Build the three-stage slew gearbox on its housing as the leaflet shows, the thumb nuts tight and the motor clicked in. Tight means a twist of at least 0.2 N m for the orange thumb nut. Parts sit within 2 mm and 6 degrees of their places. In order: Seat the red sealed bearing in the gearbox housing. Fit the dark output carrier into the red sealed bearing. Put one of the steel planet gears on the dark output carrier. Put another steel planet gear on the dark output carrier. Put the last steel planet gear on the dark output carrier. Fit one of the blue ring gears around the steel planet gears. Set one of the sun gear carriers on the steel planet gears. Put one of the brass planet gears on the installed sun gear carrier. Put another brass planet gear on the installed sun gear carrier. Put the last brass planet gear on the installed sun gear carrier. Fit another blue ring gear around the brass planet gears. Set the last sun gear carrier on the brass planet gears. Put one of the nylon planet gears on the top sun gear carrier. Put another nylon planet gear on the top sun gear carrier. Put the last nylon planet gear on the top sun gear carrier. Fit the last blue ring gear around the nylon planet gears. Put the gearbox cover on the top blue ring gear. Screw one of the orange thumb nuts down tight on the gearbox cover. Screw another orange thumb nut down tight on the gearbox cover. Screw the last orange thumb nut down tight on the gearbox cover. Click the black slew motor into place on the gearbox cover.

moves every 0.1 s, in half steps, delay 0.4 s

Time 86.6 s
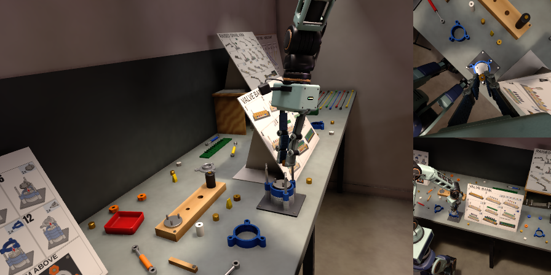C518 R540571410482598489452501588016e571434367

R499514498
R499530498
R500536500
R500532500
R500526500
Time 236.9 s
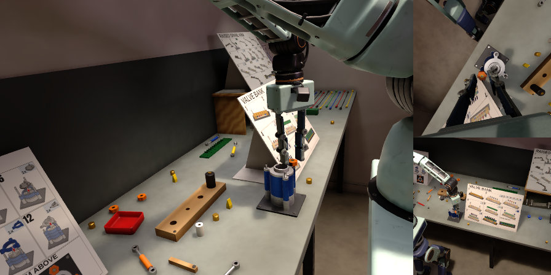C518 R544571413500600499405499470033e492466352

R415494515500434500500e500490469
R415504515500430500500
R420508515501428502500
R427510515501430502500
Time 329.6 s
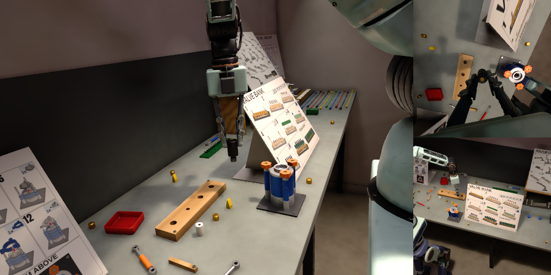C518 R510557421498600500600502497027e510445346

R560518472
R529526486
R511526495
R503518501
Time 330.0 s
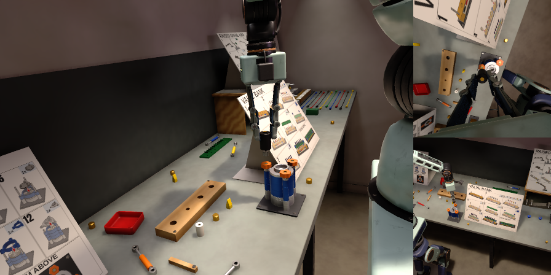C518 R530553410498600499600502497027e525435338

R500510500
hold
hold
hold
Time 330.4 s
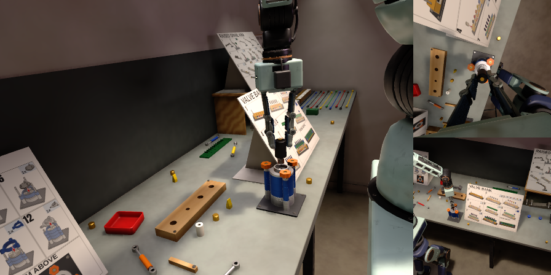C518 R535558407499600499600501497027e528434339

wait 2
R500508500
R501516502
R501522502
R500526500
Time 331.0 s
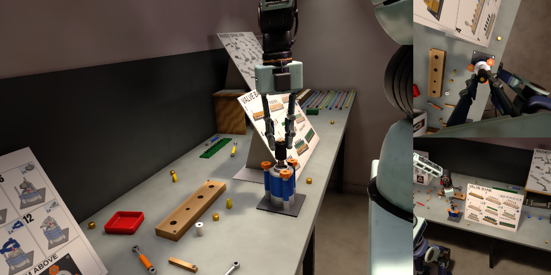C518 R536559407499600499600501497027e527434340

R500528500
R500524500
R500514500
hold
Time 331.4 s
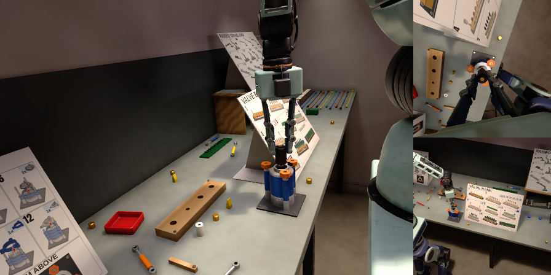C518 R536562408499600499600501497027e526435342

hold
hold
R500502500
R500506500
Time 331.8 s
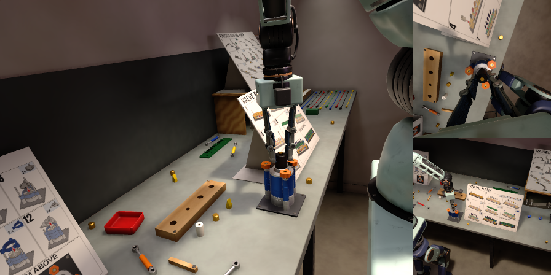C518 R536566408499600499600501497027e523437345

R500510500
R500514500
R500516500
R500518500
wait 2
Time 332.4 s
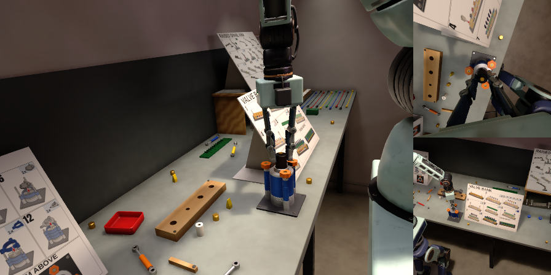C518 R536567408499600499600501497027e524437345

R500506500
R500498500
R500494500
R500490500
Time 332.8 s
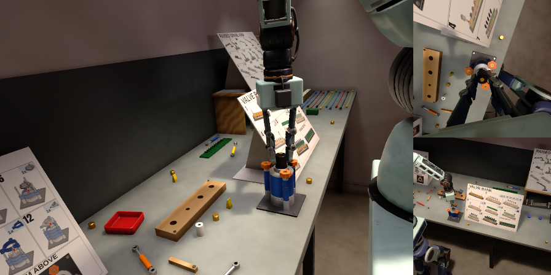C518 R536567408499600499600501498027e523437346

R500488500
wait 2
R500490500
R500494500500500500510
R500494500500500500509
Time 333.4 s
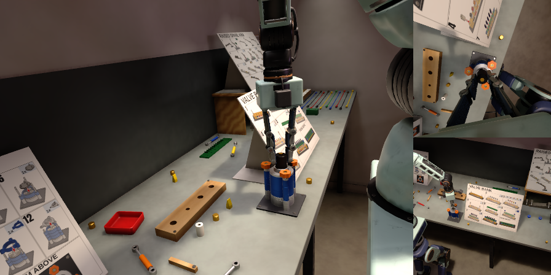C518 R536567408499600499600501497026e524437345

hold
hold
hold
hold
R500484500
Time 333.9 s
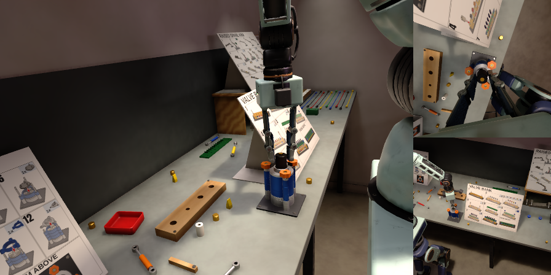C518 R536567408499600499600501497036e524437345

R499464498500500500540e511488476
R502436492500500500540e531478455
R503420486500500500540e556468442
R508424479500500500533e567468442
R512442474500500500500e547480447
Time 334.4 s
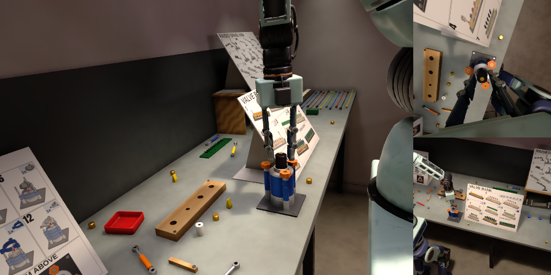C518 R536565408499600499600501497036e524437344

R509476480e517492471
R503506489e500500496
R502512496e496502505
R502504499
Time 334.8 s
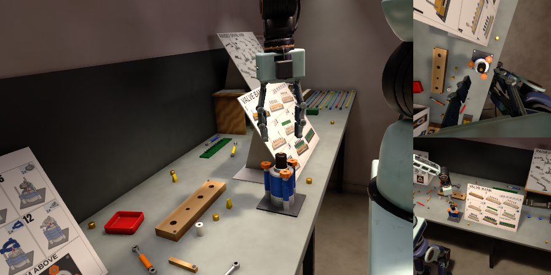C518 R536550405499600500600501497074e535431333

hold
hold
hold
hold
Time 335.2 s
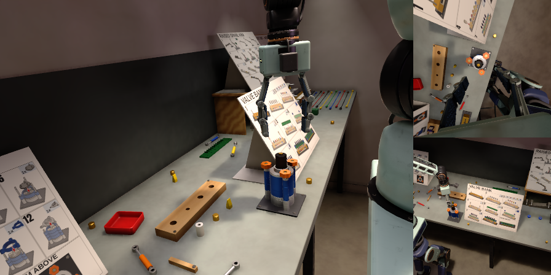C518 R538549402499600499600501497080e537430330

hold
hold
hold
hold
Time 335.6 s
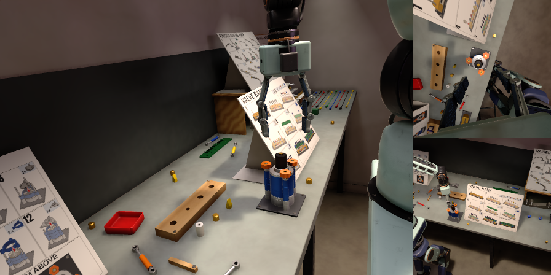C518 R538549402499600499600501497080e537430330

hold
hold
hold
hold
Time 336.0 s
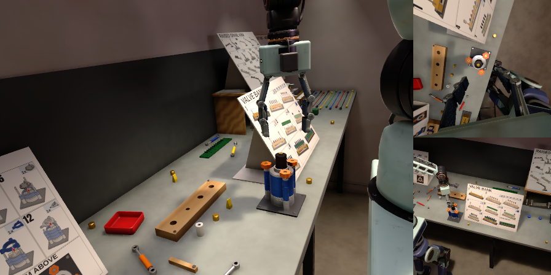C518 R538549402499600499600501497080e537430330

done
